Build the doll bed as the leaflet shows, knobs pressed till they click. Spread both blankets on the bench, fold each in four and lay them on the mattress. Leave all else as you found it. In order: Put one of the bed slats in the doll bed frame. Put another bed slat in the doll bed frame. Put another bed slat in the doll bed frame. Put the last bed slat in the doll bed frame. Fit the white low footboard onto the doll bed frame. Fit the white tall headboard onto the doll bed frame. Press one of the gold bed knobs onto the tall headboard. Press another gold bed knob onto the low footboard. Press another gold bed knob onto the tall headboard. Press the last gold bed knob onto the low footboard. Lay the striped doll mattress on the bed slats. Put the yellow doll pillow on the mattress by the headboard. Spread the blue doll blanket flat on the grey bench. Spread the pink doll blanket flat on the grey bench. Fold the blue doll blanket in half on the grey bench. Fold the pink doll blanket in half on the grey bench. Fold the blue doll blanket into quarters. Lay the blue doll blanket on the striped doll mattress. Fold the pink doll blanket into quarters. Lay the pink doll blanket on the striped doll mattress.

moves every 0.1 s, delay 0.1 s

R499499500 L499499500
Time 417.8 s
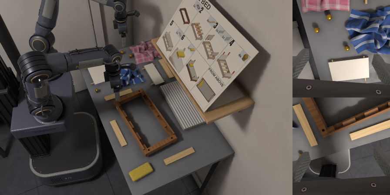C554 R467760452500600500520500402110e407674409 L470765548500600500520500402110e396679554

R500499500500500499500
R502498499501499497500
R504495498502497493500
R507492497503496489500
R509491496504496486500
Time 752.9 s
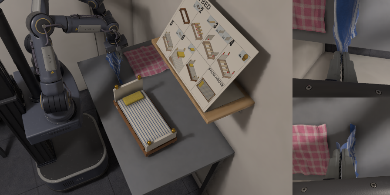C554 R469763509514599507410516459002e396678469 L446763558514599506410515459003e366694583

hold
R500497499
L499499499
L499499499
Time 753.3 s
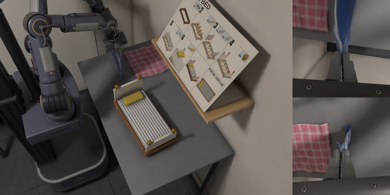C554 R468759509515599507410517459002e394677468 L446759557516598507410517460003e365693582

hold
hold
hold
hold
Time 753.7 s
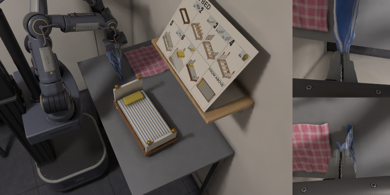C554 R468759509515599507410517459002e394677468 L446759558516599507410517460003e365693582

hold
hold
hold
hold
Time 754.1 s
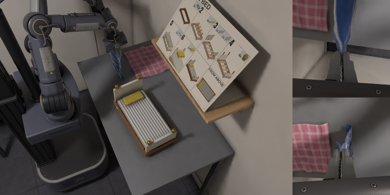C554 R468759509515599507410517459002e394677468 L446759557516599507410517460003e365693582

hold
hold
hold
hold
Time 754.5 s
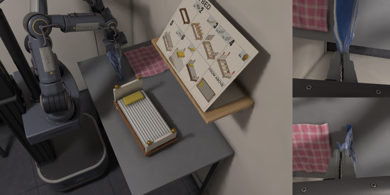C554 R468759509515599507410517459002e394677468 L446759557516599507410517460003e365693582

hold
hold
hold
hold
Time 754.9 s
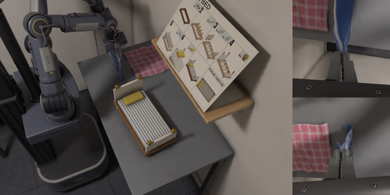C554 R468759509515599507410517459002e394677468 L446759558516599507410517460003e365693582

hold
hold
hold
R498502498 L498501498500500501500
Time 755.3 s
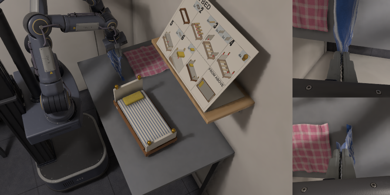C554 R468759509515599507410517459002e394677468 L446759558516599507410517460003e365693582

R496504497499500502500 L496504497499500502500
R493508496498500505500 L493508496498500505500
R491512495497500507500 L490512495497500507500
R487515493497500508500 L487515493497500509500
